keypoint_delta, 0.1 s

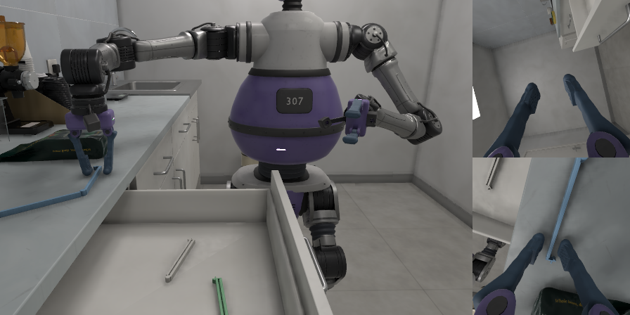R -299 250 697, 0 100 0, -99 0 -16, 24. L 252 171 736, -41 0 -91, 0 100 0, 40. Camera 431, 0 31 95, 100 0 0

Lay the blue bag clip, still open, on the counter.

R500482500513500502487500498 L500500500
